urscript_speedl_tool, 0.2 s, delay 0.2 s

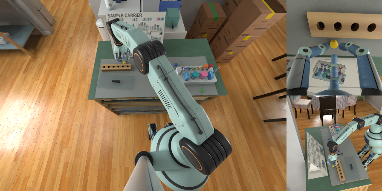R -160 616 555, 0 100 1, -90 0 44, 28, tips 0 -22 147, 19 11 147, -19 11 147. Base. Camera 1493, 0 93 36, 100 0 0

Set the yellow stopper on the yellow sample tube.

speedl(in_tool([0.001, 0.001, 0.056, 0.00, 0.00, 0.00]), a=5)
rq_move(205)
set_thumb([0.000, 0.000, 0.000])
set_index([0.000, 0.000, 0.000])
set_middle([0.000, 0.000, 0.000])
set_base([0.000, 0.000, 0.00])
